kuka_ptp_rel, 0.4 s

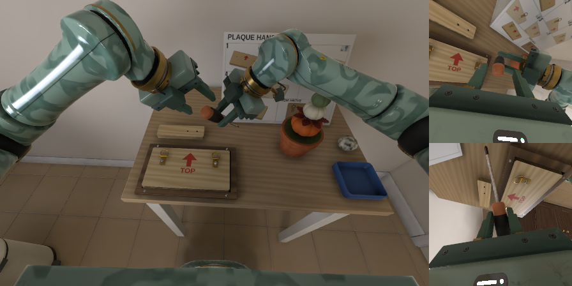R joints 77 29 -69 100 -119 86 106, 484 -7 167, 4 54 -84, -90 -35 -27, 29. L joints 72 33 -53 125 99 -104 -57, 455 45 242, 37 -49 -79, 9 -83 55, 56. Torso joints 339. Base. Head 1 54. Camera 140 2 516, 59 1 -80, 2 -100 0

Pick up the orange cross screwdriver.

R: PTP_REL {A1 -1.60, A2 -0.46, A3 2.19, A4 -0.74, A5 0.67, A6 -1.49, A7 3.47}
R: GRIP(19.5)
